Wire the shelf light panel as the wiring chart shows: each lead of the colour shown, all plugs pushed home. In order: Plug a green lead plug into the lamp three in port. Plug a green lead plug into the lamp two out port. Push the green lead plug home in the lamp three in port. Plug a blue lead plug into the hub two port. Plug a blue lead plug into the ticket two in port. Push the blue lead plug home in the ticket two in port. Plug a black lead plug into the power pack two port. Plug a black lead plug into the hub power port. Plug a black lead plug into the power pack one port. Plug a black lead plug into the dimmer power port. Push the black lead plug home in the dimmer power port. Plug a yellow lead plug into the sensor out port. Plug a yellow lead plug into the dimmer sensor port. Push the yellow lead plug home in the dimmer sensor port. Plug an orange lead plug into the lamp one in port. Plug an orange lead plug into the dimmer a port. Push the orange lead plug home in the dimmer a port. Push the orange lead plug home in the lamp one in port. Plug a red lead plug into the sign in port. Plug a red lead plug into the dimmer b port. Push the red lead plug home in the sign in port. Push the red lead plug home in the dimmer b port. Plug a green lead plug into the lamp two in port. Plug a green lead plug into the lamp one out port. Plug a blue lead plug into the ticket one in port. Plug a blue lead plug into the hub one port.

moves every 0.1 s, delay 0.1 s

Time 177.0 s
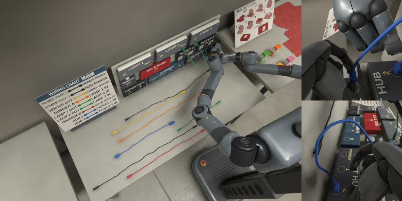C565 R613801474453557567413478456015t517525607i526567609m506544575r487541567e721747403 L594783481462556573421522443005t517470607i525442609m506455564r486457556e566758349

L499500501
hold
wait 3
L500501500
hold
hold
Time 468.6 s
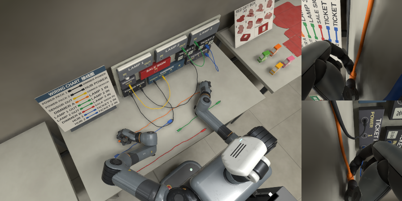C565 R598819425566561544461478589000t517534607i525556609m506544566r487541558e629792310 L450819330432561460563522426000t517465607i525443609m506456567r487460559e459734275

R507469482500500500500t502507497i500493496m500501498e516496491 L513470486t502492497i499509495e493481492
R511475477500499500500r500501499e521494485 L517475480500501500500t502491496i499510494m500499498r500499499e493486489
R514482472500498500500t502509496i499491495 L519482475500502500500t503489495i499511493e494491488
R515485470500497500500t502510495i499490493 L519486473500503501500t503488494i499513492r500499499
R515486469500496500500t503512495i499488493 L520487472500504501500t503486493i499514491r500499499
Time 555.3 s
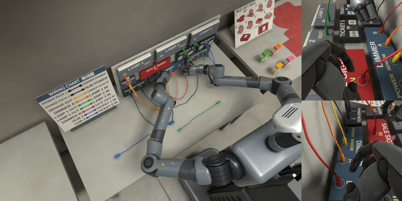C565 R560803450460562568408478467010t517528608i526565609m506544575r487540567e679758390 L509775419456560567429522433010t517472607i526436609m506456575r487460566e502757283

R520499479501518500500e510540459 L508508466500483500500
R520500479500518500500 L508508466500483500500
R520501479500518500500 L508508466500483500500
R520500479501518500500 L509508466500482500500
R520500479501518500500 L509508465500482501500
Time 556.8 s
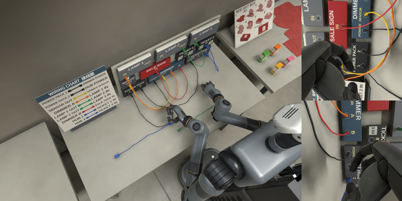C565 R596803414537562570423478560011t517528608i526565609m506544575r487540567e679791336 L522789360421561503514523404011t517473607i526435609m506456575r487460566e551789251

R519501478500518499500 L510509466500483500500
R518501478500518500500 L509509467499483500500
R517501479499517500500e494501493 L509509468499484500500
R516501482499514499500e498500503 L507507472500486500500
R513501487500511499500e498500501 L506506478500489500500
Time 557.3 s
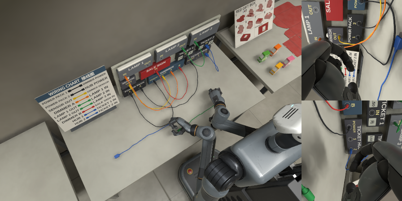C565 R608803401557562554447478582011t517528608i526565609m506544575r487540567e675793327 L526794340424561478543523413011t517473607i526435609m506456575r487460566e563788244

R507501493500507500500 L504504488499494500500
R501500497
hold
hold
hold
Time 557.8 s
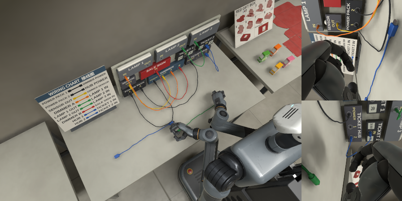C565 R611803397563562547456478587011t517528608i526565609m506544575r487540567e675793326 L528796333427561470552522418011t517473607i526435609m506456575r487460566e566787241

hold
hold
L500499500
hold
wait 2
R502514501
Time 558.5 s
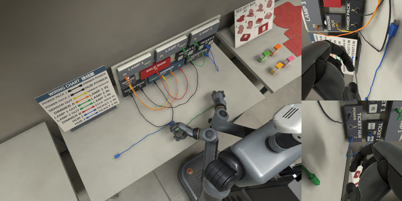C565 R611803397563562547456478587011t517528608i526565609m506544575r487540567e675793326 L528796334427561470552522418011t517473607i526435609m506456575r487460566e566787242

R503528501500499500500
R503532501500498500500
R502530501
R501523500
R500515500
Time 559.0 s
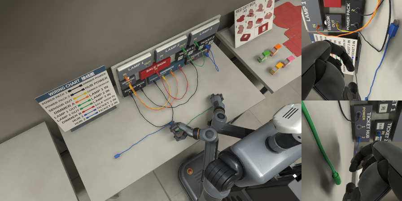C565 R613816398562561548455478586011t517528608i526565609m506544575r487540567e678792326 L528796334427561470552522418011t517473607i526435609m506456575r487460566e566787242

R499508500
hold
hold
hold
R500500498
R499501497
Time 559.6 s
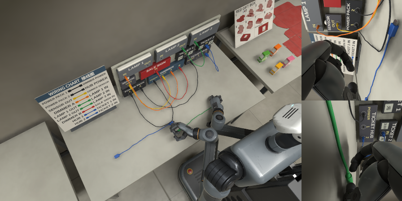C565 R612820398562562548455478586011t517528608i526565609m506544575r487540567e678792326 L528796334427561470552522418011t517473607i526435609m506456575r487460566e566787242

R499503498
R499504500
hold
hold
Rt502503500i500497500
Rt502505500i500495500
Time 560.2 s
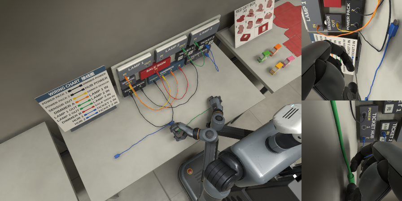C565 R612821397562562548455478586010t516528607i526565609m506544575r487540567e677792325 L528796333427561470552522418011t517473607i526435609m506456575r487460566e566787241

hold
Rt501503500i500495500 L500500500
R501502500i499495500
hold
Rt500502500i499495500
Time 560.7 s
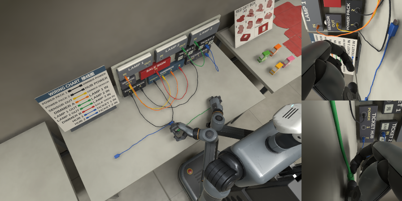C565 R612821397562562549455477586003t517533607i525559609m506544575r487540567e677792325 L528796333427561470552522418011t517473607i526435609m506456575r487460566e566787241

Rt500503500i499495500
hold
Rt501500499i500499499
Rt501502498i500497498m500500498r500500498
Rt501505497i499495496m500500497r500500497
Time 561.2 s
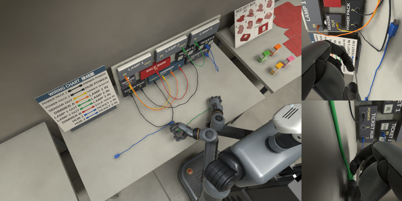C565 R612821397562562549455477586001t517534608i525558609m506544575r487540567e677792325 L528796333427561470552522418011t517473607i526435609m506456575r487460566e566787241

hold
Ri500494497m500500497r500500497
Rm500500497r500500497
Rm500500497
Rm500500497r500500497
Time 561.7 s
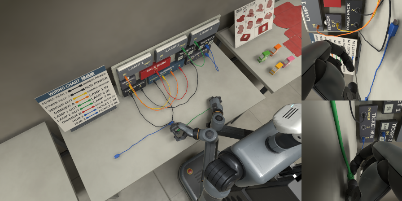C565 R612821397562562549455477586000t517534607i525557608m506544570r487540562e678792325 L528796333427561470552522418011t517473607i526435609m506456575r487460566e566787241

R501501499t501506498i499493497m500500497
R499493498500496499500t502511495i499488494m500500497r500501497 L502501502500499499500
R498485498500491499500t503513494i499486492m500500497 L504502504500498500500
R497480498500487500500t502510496i499489494m500500497r500501498 L506502506500498500500
R495478497500484500500t502506498i500493497r500501498 L507503508500498500500
R494479496500483500500m500501498e524492509 L507504508500498500500
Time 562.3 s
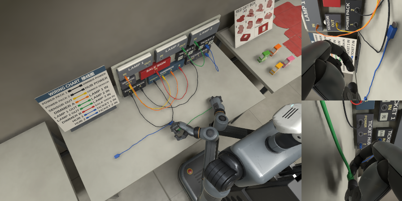C565 R611816397556561555445478580000t517534607i525556609m506544565r487541558e683791326 L530796335428561468554522419011t517473607i526435609m506456575r487460566e568788244

R494482496500483500500t502508497i499492495r500501499e525491511 L507503508500498500500
R494485496500483500500t502507497i500493496r500501499 L507503508500497500500
R495487496500483500500 L507504508500497500500
R495489496500483500500 L507504508500498500500
R494491496501483500500 L507503507500498500500
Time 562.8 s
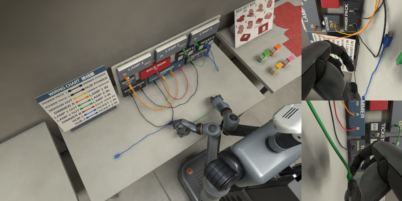C565 R607806395535562570422478558000t517534607i525556609m506545563r486543556e696786331 L534798339429561465558522422011t517473607i526435609m506456575r487460566e571791251

R494494496501483501500 L506503507500498500500
R494495496500482501500 L506503508500498500500
R494497496500482500500 L507504508500497500500
R494499496500483500500 L507504508
R494501497500483500500 L507504508500498499500
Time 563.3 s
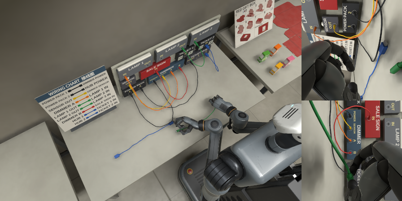C565 R602803393510561579407478529000t517534607i525556609m506545563r486543556e708777338 L537800343431561461561522424011t517473607i526435609m506456575r487460566e574792257

R494503496500483500500 L507503508500497500500
R494506496500483500500e514480518 L507503508500497500500
R494509497500483500500e511481517 L506504507501498500500
R495512497499485501500t502508497i500492495e508487511 L505503506501498500500e500501509
R497512497499489500500t502507498i500493496 L504502505
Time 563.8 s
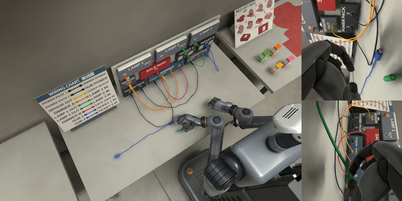C565 R598805391485561578402478498000t517534607i525556609m506545563r486543556e716767347 L541802348433561459565522427011t517473607i526435609m506456575r487460566e577793264

R498507498500494500500
R499502500 L501501501
hold
hold
L499500499500504500500
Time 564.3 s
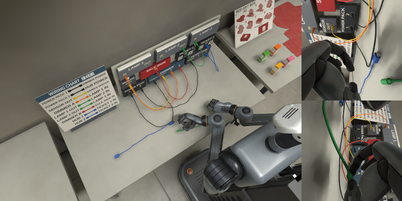C565 R597809390476561575403478487000t517534608i525556609m506545563r486543556e717765348 L542803349433561458566522428011t517473607i526435609m506456575r487460566e576793266

L499500497500508500500
L498500495500512500500
L498500495500514500500
L498501496500515500500e476496476
L498501496500515500500e473494477
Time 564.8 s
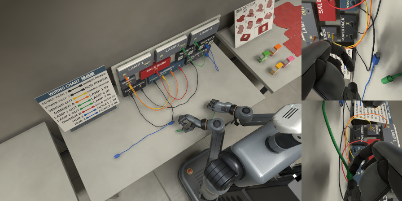C565 R597809390476561575403478487000t517534608i525556609m506545563r486543556e717765348 L541803348427561470553522418011t517473607i526435609m506456575r487460566e572792257

L498500497500513500500
L498500497500509500500
L500500498500505500500
hold
hold
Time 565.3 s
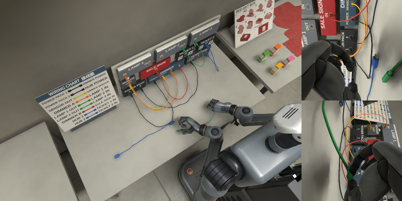C565 R597809390476561575403478487000t517534608i525556609m506545563r486543556e717765348 L541803347422561485535522409011t517473607i526435609m506456575r487460566e562789248

hold
L499513500
L499526501500501500500
L500531500
L500529500500501500500
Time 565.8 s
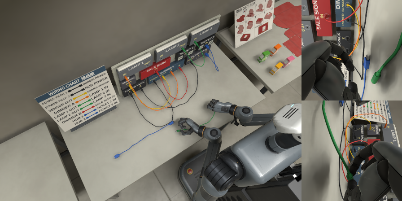C565 R597809390476562575403478488000t517534608i525556609m506545563r486543556e717765348 L540811347422561486534522409011t517473607i526435609m506456575r487460566e561789247

L500522500
L500514500
L500507500
hold
hold
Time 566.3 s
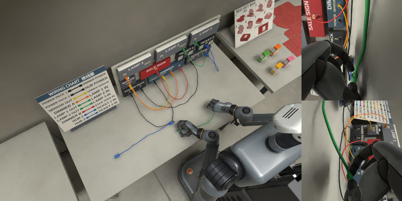C565 R597809390476562575403478488000t517534608i525556609m506545563r486543556e717765348 L540819347422561486533522408011t517473607i526435609m506456575r487460566e560789247

hold
L499502500
L498503500
L498504500
L499504500
L499504500t501500501
hold
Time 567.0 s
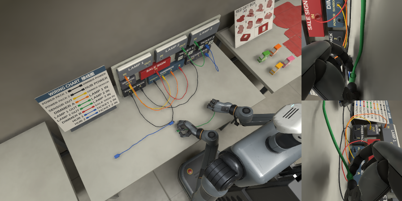C565 R597809390476561575403478487000t517534608i525556609m506545563r486543556e717765348 L540820347422561486533522408010t516472607i526435609m506456575r487460566e560789247

Lt501496501i499505500
hold
hold
Lt501498500i500505500
L500504498t501498500i500505500
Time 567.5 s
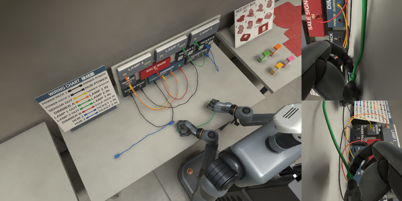C565 R597809390476562575403478488000t517534608i525556609m506545563r486543556e717765348 L540820348422561487533523409006t517469608i525437609m506456575r487460566e560789247

Li500505500
Lt500498500i499505500
Lt500497500i499506500
Lt500497500
Lt500497500i499506500
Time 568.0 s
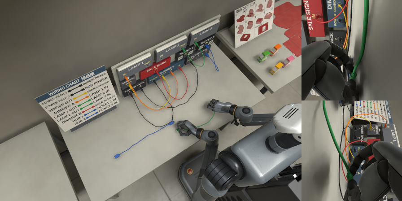C565 R597809390476561575403478488000t517534608i525556609m506545563r486543556e717765348 L540820348422561487533523409001t517466608i525441610m506456575r487460566e560789247

Lt500500499i500502499
Lt501498498i500504497m500500499r500500499
Lt501496497i500506496m500500497r500500497
hold
Lm500500497r500500497
